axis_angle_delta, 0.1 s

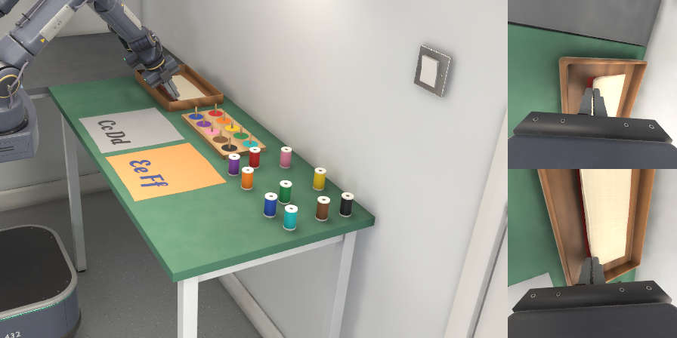R 624 -56 815, 50 -1 -87, 87 0 50, 2. L 625 143 817, 50 0 -87, 87 0 50, 3. Base. Camera -124 -1863 1617, 45 75 -48, 88 -48 6

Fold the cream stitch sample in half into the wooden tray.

right position: -0.1 0.0 0.1; rotation: -0.76 -0.60 -0.28 0.1; gripper: 1.3
left position: -0.1 -0.1 0.1; rotation: 0.09 -0.99 -0.12 0.1; gripper: 1.3
base: 0.0 0.0 0.0
